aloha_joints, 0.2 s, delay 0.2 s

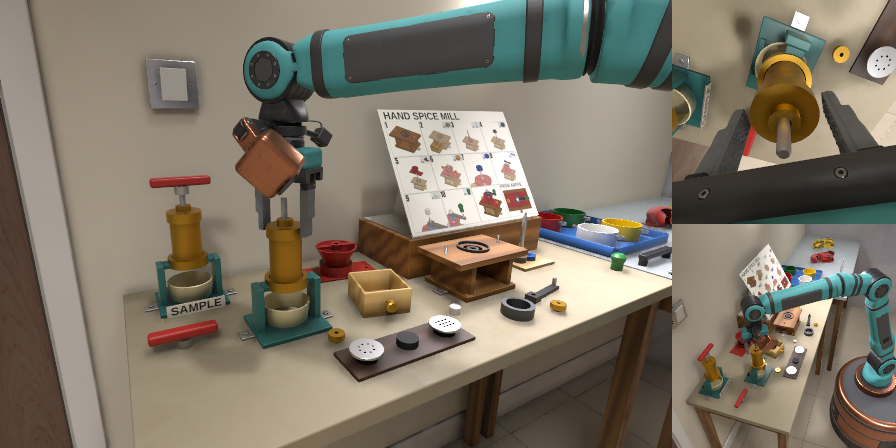R joints -60 15 79 0 85 -86, 440 654 176, 0 0 -100, -56 -83 0, 68. Camera -158 638 344, 96 -10 -27, -10 -99 1
[-1.045, 0.268, 1.381, -0.001, 1.484, -1.500, 0.62]

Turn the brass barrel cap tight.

[-1.045, 0.270, 1.380, 0.000, 1.488, -1.521, 0.26]
